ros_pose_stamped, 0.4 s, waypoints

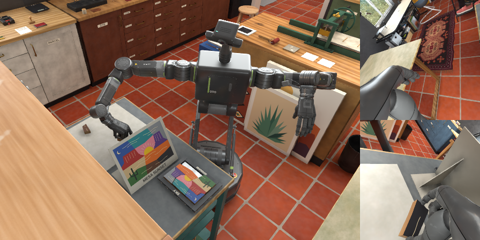R 322 -514 804, 1 0 -100, -4 100 0, 47, tips 15 4 124, 15 88 125, 7 45 63, -10 42 57, -22 42 51. L 329 363 1042, 0 0 -100, -100 0 0, 96, tips 15 12 123, 21 -106 124, 4 -106 125, -13 -107 122, -28 -104 102. Base. Camera 1310 -62 1913, -73 -10 -68, -15 99 1
right_pose: {position: {x: 0.3219, y: -0.5143, z: 0.8041}, orientation: {x: -0.021, y: 1.000, z: 0.002, w: 0.004}}
right_gripper: {position: 0.0475}
right_thumb: {thumb_x: 0.0151, thumb_y: 0.0038, thumb_z: 0.1244}
right_index: {index_x: 0.0150, index_y: 0.0875, index_z: 0.1254}
right_middle: {middle_x: 0.0065, middle_y: 0.0450, middle_z: 0.0627}
right_ring: {ring_x: -0.0103, ring_y: 0.0416, ring_z: 0.0567}
right_little: {little_x: -0.0219, little_y: 0.0418, little_z: 0.0510}
left_pose: {position: {x: 0.3292, y: 0.3626, z: 1.0420}, orientation: {x: 0.708, y: -0.707, z: -0.002, w: 0.001}}
left_gripper: {position: 0.0960}
left_thumb: {thumb_x: 0.0151, thumb_y: 0.0120, thumb_z: 0.1231}
left_index: {index_x: 0.0211, index_y: -0.1057, index_z: 0.1242}
left_middle: {middle_x: 0.0040, middle_y: -0.1062, middle_z: 0.1253}
left_ring: {ring_x: -0.0125, ring_y: -0.1069, ring_z: 0.1216}
left_little: {little_x: -0.0281, little_y: -0.1044, little_z: 0.1022}
base: {forward: 0.0000, left: 0.0000, turn_left: 0.000}

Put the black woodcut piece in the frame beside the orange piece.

right_pose: {position: {x: 0.3167, y: -0.5345, z: 0.9197}, orientation: {x: -0.084, y: 0.996, z: 0.000, w: 0.000}}
right_gripper: {position: 0.0326}
right_thumb: {thumb_x: 0.0151, thumb_y: 0.0198, thumb_z: 0.1242}
right_index: {index_x: 0.0160, index_y: 0.0724, index_z: 0.1251}
right_middle: {middle_x: 0.0065, middle_y: 0.0450, middle_z: 0.0626}
right_ring: {ring_x: -0.0096, ring_y: 0.0408, ring_z: 0.0573}
right_little: {little_x: -0.0215, little_y: 0.0418, little_z: 0.0508}
left_pose: {position: {x: 0.3286, y: 0.3624, z: 1.0423}, orientation: {x: 0.707, y: -0.707, z: -0.001, w: 0.000}}
base: {forward: 0.0001, left: 0.0001, turn_left: 0.000}
